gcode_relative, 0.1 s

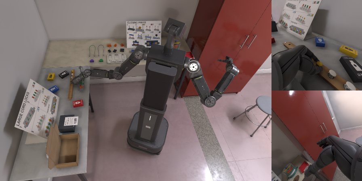R 345 -459 367, 66 68 -32, 72 -70 1, 81, tips 13 -10 103, 18 89 104, 3 90 105, -11 90 102, -24 88 86. L -85 823 25, 13 76 -64, 99 -16 0, 5, tips 12 -25 104, 13 -48 105, 6 -37 60, -8 -34 54, -17 -33 49. Base. Camera -1031 -50 1309, 63 15 -77, 30 -95 6

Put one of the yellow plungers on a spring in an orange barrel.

T2 G91 G1 X-0.3 Y-0.4 Z0.8 A0.0 B0.0 C0.0 S0.0
T2 M100 (index) 0.8 1.2 -0.6
T2 M100 (middle) 0.0 0.2 -1.6
T2 M100 (little) -0.2 -0.1 -1.7
